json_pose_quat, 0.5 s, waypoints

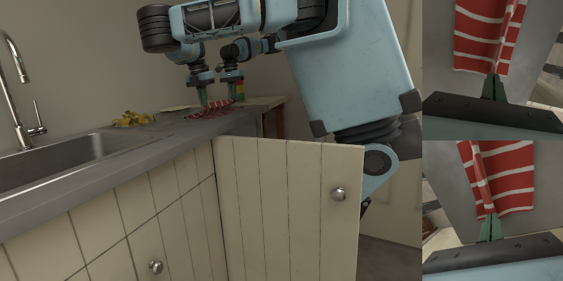R 437 -146 972, -1 4 -100, 100 -5 -1, 1. L 450 95 975, -1 -9 -100, -100 5 1, 2. Base. Camera -75 843 1064, 55 -80 -26, -84 -53 -12
{"right": {"position": [0.437, -0.146, 0.972], "rotation": [0.018, -0.724, -0.690, -0.008], "gripper": 0.001}, "left": {"position": [0.450, 0.095, 0.975], "rotation": [0.034, 0.690, -0.722, 0.028], "gripper": 0.002}, "base": [0.000, 0.000, 0.000]}

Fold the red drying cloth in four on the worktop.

{"right": {"position": [0.423, -0.146, 0.960], "rotation": [0.013, -0.724, -0.690, -0.003], "gripper": 0.000}, "left": {"position": [0.437, 0.094, 0.964], "rotation": [0.033, 0.690, -0.722, 0.027], "gripper": 0.000}, "base": [-0.001, 0.000, 0.000]}
